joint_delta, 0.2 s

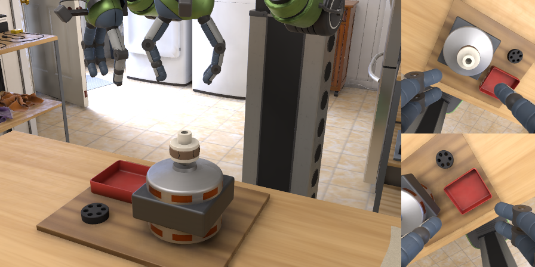R joints -9 27 92 34 -96 129, 621 -76 270, 0 0 -100, -34 -94 0, 60, tips 0 -39 145, 12 38 147, -12 38 147. L joints -5 30 94 32 -96 136, 642 115 305, 1 0 -100, 50 -87 0, 59, tips 0 39 146, 12 -37 146, -12 -37 146. Torso joints 798. Base. Camera 1234 519 504, -78 -49 -39, -54 84 1

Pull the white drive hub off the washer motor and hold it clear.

R501505489500504497500t500501500i500501500m500501500 L501505488500504497501t500500499i500500500m500500500 B500500500
